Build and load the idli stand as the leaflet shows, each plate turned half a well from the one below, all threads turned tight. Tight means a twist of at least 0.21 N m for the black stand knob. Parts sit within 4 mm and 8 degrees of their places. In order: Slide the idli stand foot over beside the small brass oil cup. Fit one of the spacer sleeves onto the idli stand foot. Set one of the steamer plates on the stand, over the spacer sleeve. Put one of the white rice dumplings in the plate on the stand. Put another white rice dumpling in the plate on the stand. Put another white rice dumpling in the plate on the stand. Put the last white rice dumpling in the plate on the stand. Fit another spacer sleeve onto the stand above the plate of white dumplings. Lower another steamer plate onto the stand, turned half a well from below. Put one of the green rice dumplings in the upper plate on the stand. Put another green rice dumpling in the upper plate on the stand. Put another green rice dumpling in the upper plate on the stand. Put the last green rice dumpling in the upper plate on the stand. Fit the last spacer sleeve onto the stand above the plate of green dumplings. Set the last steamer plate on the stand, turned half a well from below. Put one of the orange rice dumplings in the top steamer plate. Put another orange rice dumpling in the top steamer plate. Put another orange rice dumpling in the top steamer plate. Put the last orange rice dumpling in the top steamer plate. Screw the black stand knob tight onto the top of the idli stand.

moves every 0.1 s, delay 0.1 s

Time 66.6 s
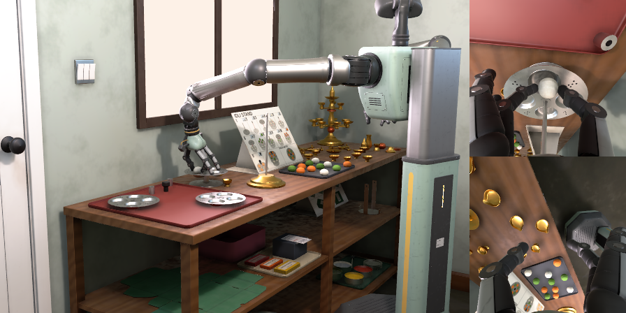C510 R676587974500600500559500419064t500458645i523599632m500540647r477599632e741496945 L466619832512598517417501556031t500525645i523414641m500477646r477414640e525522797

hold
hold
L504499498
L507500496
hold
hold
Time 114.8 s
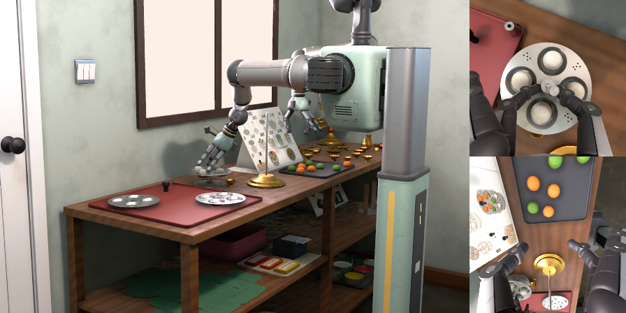C510 R572587892500600500583500444064t500458645i523599632m500540647r477599632e642496886 L479617842453587516532500595018t500518645i523397629m500483646r477398629e508522764

Li500506505m500517493r500507506
Lt500490496i500506505m500515494r500508506
Lt500492497i500506504m500513495
R498499488500501500500 L501498498t500496499i500501501m500506498r500501500
R496499474500503500500 L504496497t500501500i500496497m500501500r500496497
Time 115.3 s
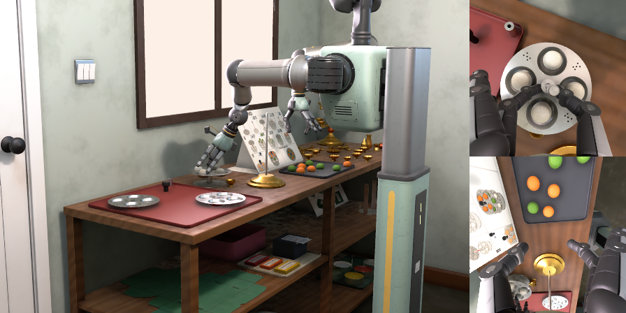C510 R572587892500600500583500444064t500458645i523599632m500540647r477599632e642496886 L479617842453587516532500595015t500517645i523406637m500485646r477408638e508522764

R493499459500504500500 L510489494m500499500
R491498447500505500500 L516481491t500501500i500498498
R490498441500506500500e476491497 L515479479499497498500t500503500i500497498m500497500r500498499
R490499441500507500500e472490496 L509482465498492495500t500506500m500494500r500496497e488484484
R489499440500507500500e467490494 L499491453498488492500t500509500i500498498m500490500r500495496e483483477
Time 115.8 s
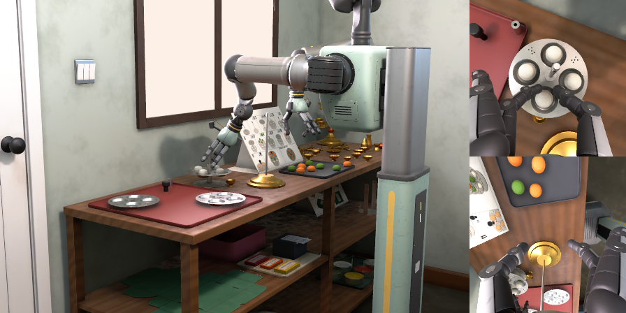C510 R567587867500600500577500436064t500458645i523599632m500540647r477599632e633493885 L485610836454587514529500596019t500519645i523404635m500483646r477403634e504515759

R489500441500506500500e463491492 L491501447498486491500t500511500i500496497m500488500r500495496e479490471
R488500441500506500500e458492490 L486505443498485490500t500513500m500488500e478493465
R488500442499506500500e455493487 L486506443498485489500t500513500i500496497m500488500e481492462
R485503442499507500500e450495482 L486506443499485489500t500513500i500496497m500488500r500498498e480495459
R481507445500507500500e446499479 L487506444500485490500i500496496
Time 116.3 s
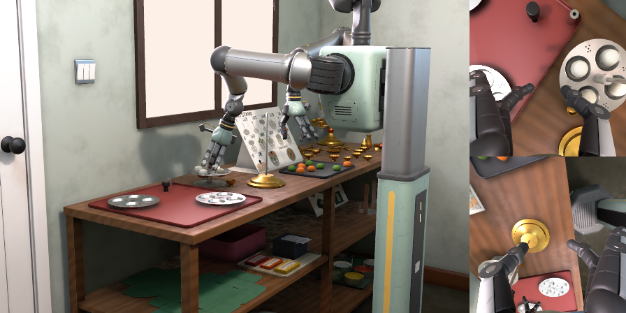C510 R561587839500600501570501429064t500458645i523599632m500540647r477599632e615488880 L480611810466594502505499600047t500533645i523402633m500468646r477400631e494510744

R475512448500506500500e443504474 L486506443500485490500r500498498
R469516452499506500500e443509469 L485506443501485489500i500496496r500497497
R465520457499506500500 L486506444502485489500i500496496
R464522461500506501500 L486506444502485490500i500496496
R463523461500507501500 L486506444502485491500
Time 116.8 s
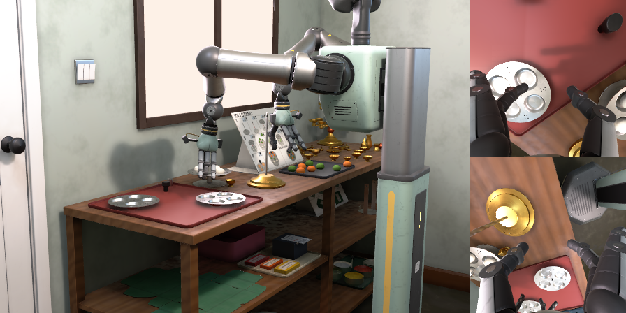C510 R546595812501600500561500421064t500458645i523599632m500540647r477599632e585491865 L473614780485599497477499597064t500541645i523401633m500460646r477400631e485512716

R462523462500507501500 L487506446503485491500
R463523462500506501500e464519460 L491509458503489493500
R463523462500506501500 L494514473502494496500i500496496
R464523464500506501500 L498511487500497498500
R465523466499506501500 L500504496
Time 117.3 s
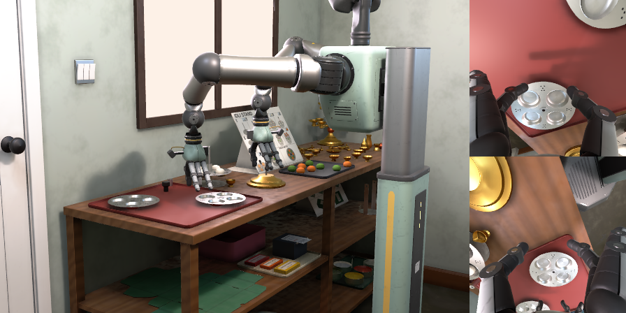C510 R525608791501600501551500414064t500458645i523599632m500540647r477599632e563502844 L467620755499600501456499590064t500541645i523402633m500460646r477400631e485516691

R473522474499504501500 L501499501
R484521483500503501500 Li500496496
R493514492
hold
Li500494494
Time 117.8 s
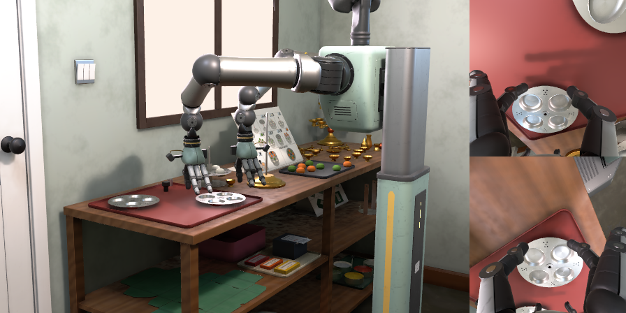C510 R512619778501600500544500410064t500458645i523599632m500540647r477599632e554513828 L467621754500600500455500589064t500541645i523402633m500460646r477400631e485517691

hold
hold
Li500496496
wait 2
R502500501 L502499502
R502500502 L502499503
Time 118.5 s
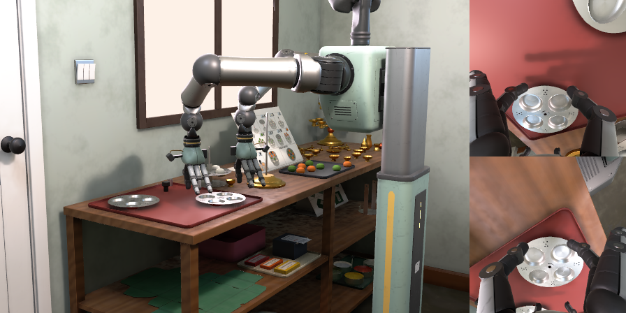C510 R512619778500600500544500410064t500458645i523599632m500540647r477599632e554513828 L467621754500600500455500589064t500541645i523401633m500460646r477400631e485517691

L502499502i500496496
hold
hold
R502509500499500500500 L505509501499500500500
R503518501498500499500 L508518503498501499500i500496496
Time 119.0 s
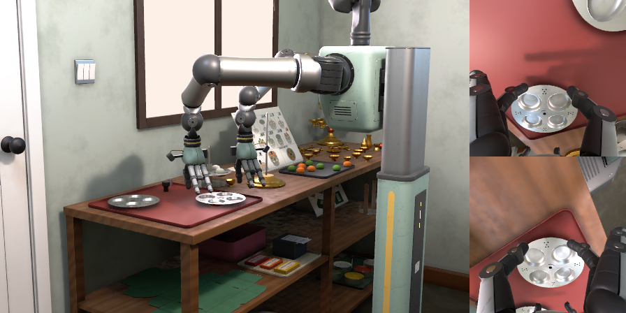C510 R512620779500600500544500410064t500458645i523599632m500540647r477599632e554513828 L467621755500600500455500589064t500541645i523402633m500460646r477400631e485517692

R502519502 L507520503
R499515501 L503515502
R499510497 L502510499
R500505497 L501504498i500496496
R501502498 L501501498
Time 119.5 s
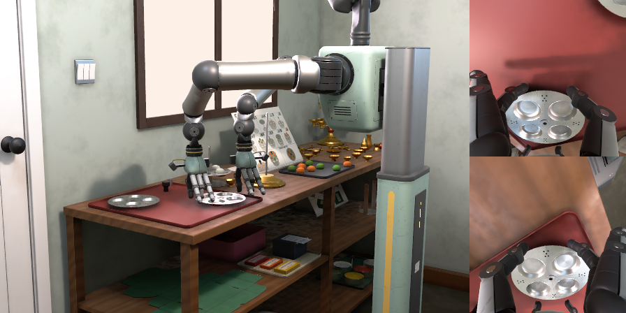C510 R512628779501600498544498410064t500458645i523599632m500540647r477599632e554519828 L469630756501600498456502590064t500541645i523402633m500460646r477400631e485522695

R500501499 L501501499i500494494
R500503500e499502496 L502504500
R500505500e498503496 L502506501
R499505499e498503495 L502504501i500496496
R499503499 L503502501e499499505
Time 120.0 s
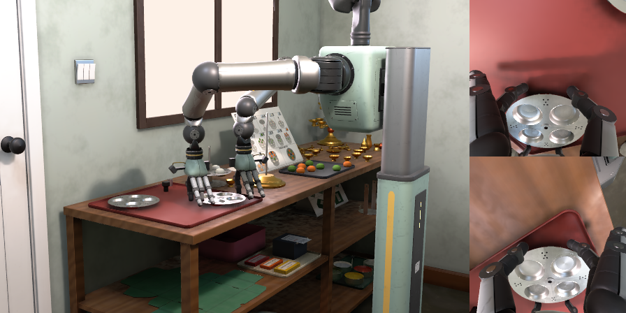C510 R511630778501600499544498410064t500458645i523599632m500540647r477599632e553520826 L469632755501600498456502590064t500541645i523401632m500460646r477400631e485523695

R498501499 L505501502t500501500
R496499498 L507501503
R496499497499500501500 L508501503500500499500
R497499497498500502500 L507500502501500497500i500496496
R498498499498500505500 L506499501502500495500
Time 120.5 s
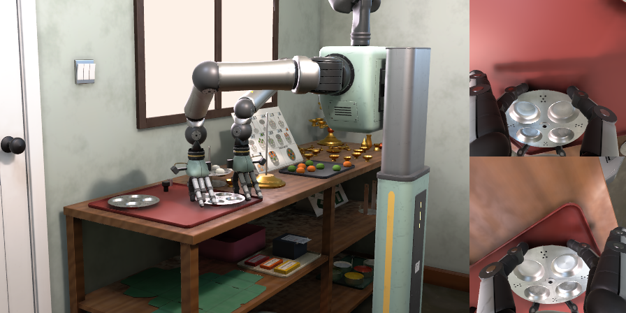C510 R509631777500600498544498410064t500458645i523599632m500540647r477599632e553521825 L471633756501600499456501590065t500542645i523402633m500460646r477400631e485522696

R499497499496500508500 L505498501503500492500t500501501
R499495499495500510500 L505497501504501490500m500500501
R499495499494500511500 L504496502505501489500i500496496
R499495499494501511500 L504495502506501489500t500498500m500502500r500498498
R499495499494501511500 L504496502506500489500i500497497r500499499
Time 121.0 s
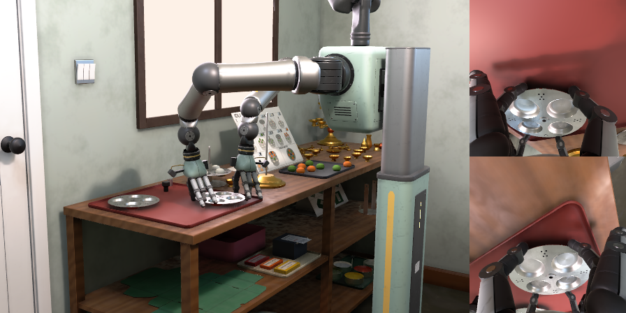C510 R509631777488599492545498411066t500458645i523599632m500542647r477599632e556521834 L471632756514599505455502589070t500545645i523402633m500458647r477400631e485523693

R498495498494501512500 L504497501505500489500
R499496499494500512500i500503497r500503497 L504497501505501489500i500497497r500499499
R500497500494500511500t500501500i500502498r500502498 L503497501506501489500
R499496500494501511500 L503497501506500490500i500496497
R500496499494501511500i500502498r500502498e511506517 L503496501506500490500
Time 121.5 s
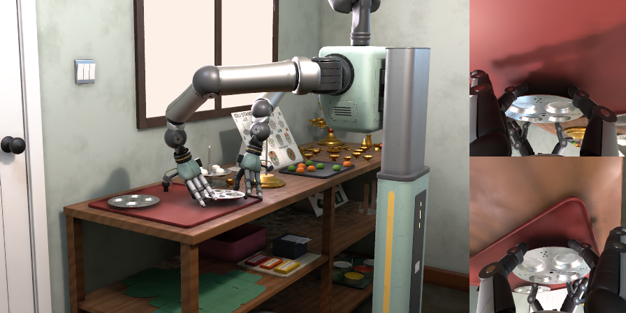C510 R508629776467593481544498410067t500458645i523599633m500542647r477599633e563523847 L472631757535592516456502590067t500544645i523403634m500459646r477402633e485526693

R500496499495500511500e510505515 L503496500505500489500
R500496500496500509500 L503496500504500491500
R500495500496500507500 L502495501503500494500
R501490500 L502490501
R501484499500500499500t500501500i500503497r500503497 L503484500500501501500
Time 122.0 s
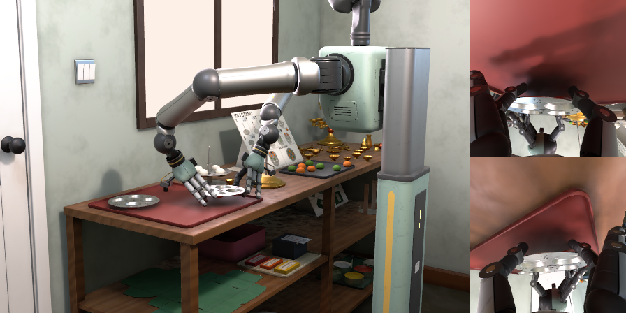C510 R507627776453585475544498410066t500458645i523597634m500541647r477597634e567525853 L472629757548585522455502590067t500543645i523400632m500460646r477402633e485528695

R500479500502500496500 L502478500498501505500m500502500
R501476500503500494500 L502475500497500507500
R501474505503499495500m500498500 L501473504
R499473512e505478505 L501473509499498501500
R495474524500496499500e513479515 L500474518499496500500
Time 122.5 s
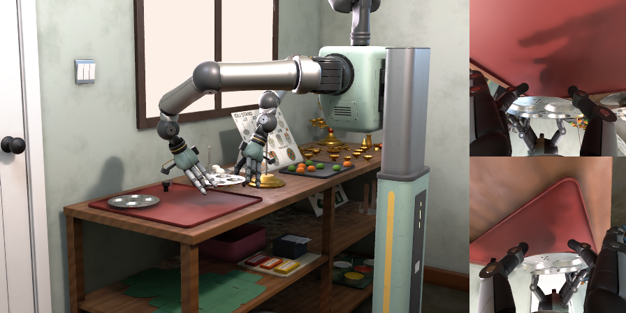C510 R508617777458588477545498411065t500458645i523596635m500541647r477596635e566517853 L472618757543588520456501590065t500543645i523400632m500460646r477402633e485521691

R493475533500493500500e519480521 L499475525499494500500t500498500
R492477538500492500500e521482521 L499477528500492500500
R491477539500492500500 L499477528500492500500
R491478538500492500500 L499477527500492500500
R491478538500492500500i500505496r500505496 L500477528500492500500
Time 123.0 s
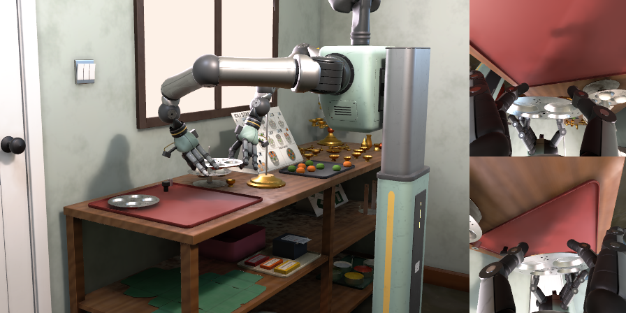C510 R504604793462588473555498416064t500458645i523596635m500540647r477596635e576506863 L471606770540588524445502584065t500543645i523400632m500461646r477402633e485517695

R490479539500492500500 L500479529500492500500
R490480539500492500500 L500480530500492500500
R490483540500492500500m500499500 L500482532500492500500
R489485541500492500500 L500484533501492500500
R489488541500492500500e502495500 L500488533501492500500
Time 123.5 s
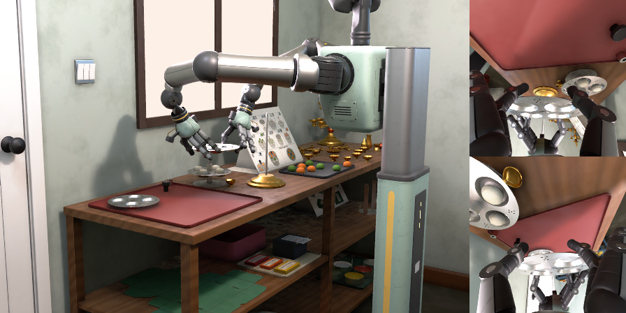C510 R498593814466588467567498426064t500458645i523601631m500540647r477601631e586500870 L469595786536588530433503574064t500543645i523400632m500461646r477402633e484514704

R488490541500492500500m500499500e499493497 L499490534500492501500r500497497
R488493541500492500500e495499496 L499493535500492501500
R488496542500492500500e491502494 L500496535500492500500i500498498
R488498542500492500500m500498500 L500498535500492500500
R488499542501492500500 L500499536500492501500
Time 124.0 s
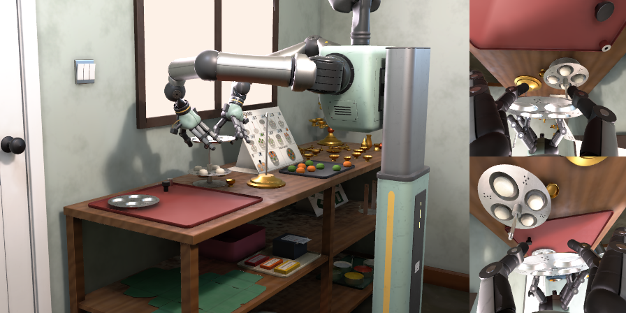C510 R492589837472588462578497437065t500458645i523601631m500541647r477601631e586498869 L468591805531588535422503563064t500543645i523400632m500461646r477403634e485514716

R488500542501492500500 L501500537501492501500
R488500540500492500500 L501500535501493500500
R490500532500494500500 L500499528500494500500
R492499524501496500500 L501499522500495501500
R496499511501498500500 L502500512
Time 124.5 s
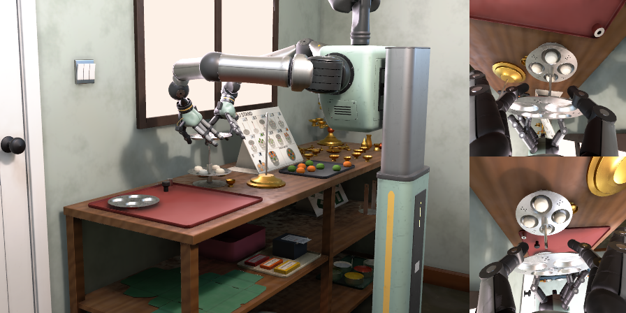C510 R486589859478588458586497450065t500458645i523601631m500541647r477601631e577502863 L467590823526588539414503551064t500543645i523401632m500461646r477403634e489515731

R499499501
hold
hold
hold
R503509496501504500500 L501508501501504501500
